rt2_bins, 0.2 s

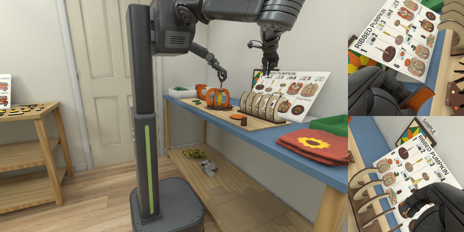R 487 -212 1062, 0 0 -100, 86 52 0, 44, tips 13 11 104, 20 68 105, 5 68 106, -9 34 55, -18 33 50. L 549 228 998, 2 0 -100, -75 66 -1, 0, tips 12 -33 104, 21 -45 105, 5 -46 105, -8 -35 48, -18 -34 43. Base. Camera -237 -845 1088, 33 90 -28, 94 -35 -1

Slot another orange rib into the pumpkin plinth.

0 128 128 128 128 128 128 115 128 128 128 128 128 128 128 128 128 128 128 128 128 128 128 129 108 128 125 127 76 254 128 128 128 128 128 128 128 128 128 128 128 128 128 128 128 128 128 128
